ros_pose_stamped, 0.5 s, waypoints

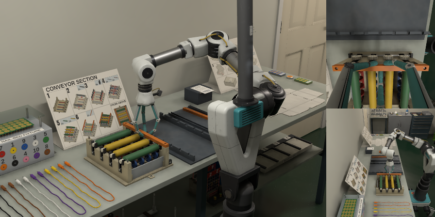R 501 49 108, 0 -1 -100, -86 50 -1, 23, tips 0 -17 199, 15 8 199, -16 9 200. Base. Camera -959 1253 1033, 69 -61 -39, -66 -75 1
pose: {position: {x: 0.5009, y: 0.0494, z: 0.1083}, orientation: {x: 0.499, y: -0.867, z: 0.004, w: 0.001}}
gripper: {position: 0.0226}
thumb: {thumb_x: 0.0000, thumb_y: -0.0171, thumb_z: 0.1992}
index: {index_x: 0.0150, index_y: 0.0083, index_z: 0.1992}
middle: {middle_x: -0.0163, middle_y: 0.0094, middle_z: 0.1997}
base: {forward: 0.0000, left: 0.0000, turn_left: 0.000}

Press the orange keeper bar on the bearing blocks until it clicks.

pose: {position: {x: 0.5002, y: 0.0497, z: 0.1140}, orientation: {x: 0.499, y: -0.867, z: 0.003, w: 0.000}}
gripper: {position: 0.0076}
thumb: {thumb_x: 0.0000, thumb_y: -0.0159, thumb_z: 0.1991}
index: {index_x: 0.0127, index_y: 0.0089, index_z: 0.1991}
middle: {middle_x: -0.0136, middle_y: 0.0072, middle_z: 0.1989}
base: {forward: 0.0000, left: 0.0001, turn_left: 0.000}
